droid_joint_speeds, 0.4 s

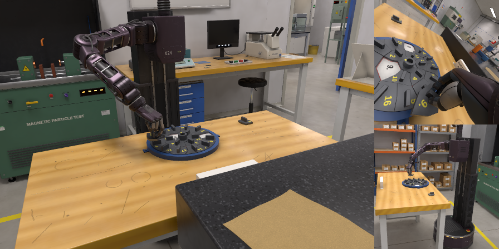R joints 78 70 -108 90 114 -29 -39, 480 -306 88, -4 4 -100, 76 65 0, 6, tips 13 30 104, 20 48 105, 5 48 105, -8 35 48, -18 34 44. Torso joints 698. Base. Camera 1361 -725 497, -79 50 -36, 55 84 -3

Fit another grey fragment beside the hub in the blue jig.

[-0.09, -0.20, 0.14, 0.12, 0.24, -0.54, -0.82, 1.00, 0.000, 0.000, 0.000, 0.000, 0.000, 0.000, 0.000, 0.000, 0.000, 0.000, 0.000, 0.000, 0.000, 0.000, 0.000, 0.000, 0.000, 0.000, 0.000]
